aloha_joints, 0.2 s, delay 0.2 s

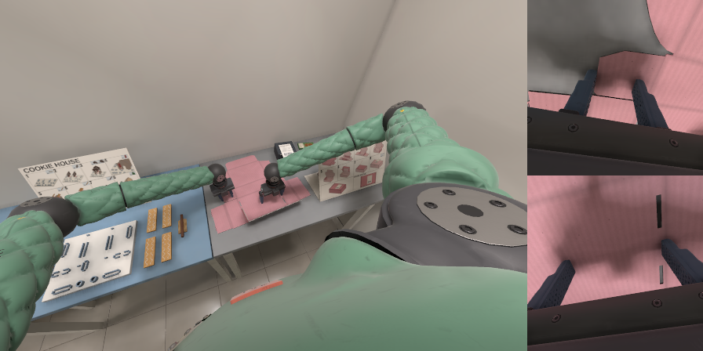R joints 68 60 -112 114 59 -59 69, 559 -332 15, 0 0 -100, -7 -100 0, 109. L joints 68 15 -105 88 69 -65 75, 679 -118 15, -1 -8 -100, -8 -99 8, 46. Torso joints 924. Base. Head -29 50. Camera 127 -40 829, 56 -31 -77, -49 -87 0
[1.186, 0.262, -1.838, 1.534, 1.206, -1.135, 1.306, 0.42, 1.193, 1.048, -1.955, 1.987, 1.035, -1.028, 1.199, 1.00, 0.924, 0.000, 0.000, 0.000, -0.507, 0.874]

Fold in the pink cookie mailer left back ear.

[1.213, 0.259, -1.836, 1.556, 1.226, -1.148, 1.320, 0.41, 1.175, 1.037, -1.963, 1.965, 1.024, -1.006, 1.192, 1.00, 0.922, 0.000, 0.000, 0.000, -0.507, 0.874]
